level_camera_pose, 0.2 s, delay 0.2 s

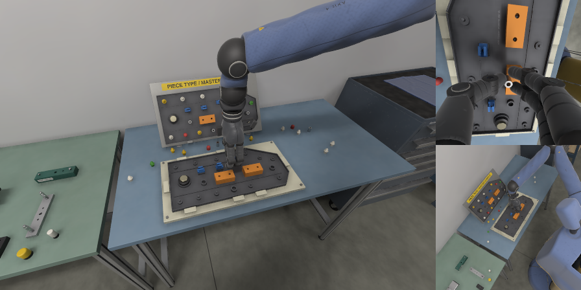R 46 512 463, 2 100 -9, 25 -9 -96, 3, tips 0 -15 176, 15 9 177, -15 14 179. Head -2 43. Camera 595, 0 68 73, 100 0 0
R511628366502600491525491404003t500500500i500500500m500500500 E500500

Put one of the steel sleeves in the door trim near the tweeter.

R492628357501600490525490404000t500503499m500495498
